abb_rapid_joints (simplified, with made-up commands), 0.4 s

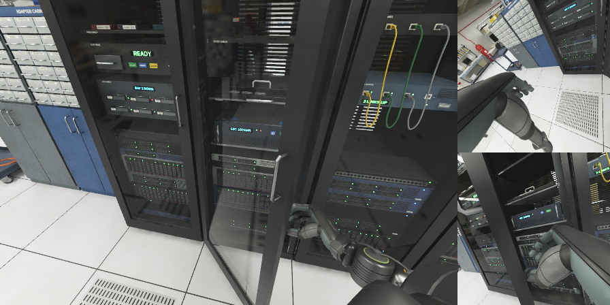R joints -37 52 139 -27 -32 128, 409 -443 789, 74 43 -53, 64 -70 33, 28, tips 19 32 148, 25 79 149, 5 78 149, -15 79 144, -33 82 130. L joints 22 136 124 119 -54 37, 443 406 1183, 0 0 -100, -100 0 0, 114, tips 18 13 147, 25 -124 148, 5 -124 149, -15 -125 145, -33 -123 122. Torso joints 580. Camera 127 -48 1331, 72 -45 -53, -53 -85 0
T_ROB_R: MoveAbsJ [-37.4,52.5,138.5,-27.1,-32.0,127.8], v10, fine, tool0;
T_ROB_R: g_MoveTo 28.4;
T_ROB_R: Set_thumb [18.6,32.4,148.2];
T_ROB_R: Set_index [24.6,78.7,148.8];
T_ROB_R: Set_middle [4.8,78.5,148.7];
T_ROB_R: Set_ring [-14.8,79.0,144.4];
T_ROB_R: Set_little [-33.1,81.8,129.5];
T_ROB_L: MoveAbsJ [21.6,136.0,123.7,119.2,-53.6,36.7], v10, fine, tool0;
T_ROB_L: g_MoveTo 114.2;
T_ROB_L: Set_thumb [17.9,12.6,147.0];
T_ROB_L: Set_index [25.1,-124.1,148.4];
T_ROB_L: Set_middle [4.8,-124.5,149.1];
T_ROB_L: Set_ring [-14.9,-125.3,144.6];
T_ROB_L: Set_little [-33.4,-122.9,122.4];
Set_torso [579.9];

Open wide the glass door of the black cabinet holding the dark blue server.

T_ROB_R: MoveAbsJ [-30.0,34.0,140.6,6.7,-29.9,86.5], v400, fine, tool0;
T_ROB_R: g_MoveTo 28.7;
T_ROB_R: Set_thumb [17.7,32.2,148.2];
T_ROB_R: Set_index [24.6,79.0,148.7];
T_ROB_R: Set_middle [4.9,77.8,148.6];
T_ROB_R: Set_little [-33.2,81.8,129.5];
T_ROB_L: MoveAbsJ [21.7,135.9,123.7,119.1,-53.7,36.8], v10, fine, tool0;
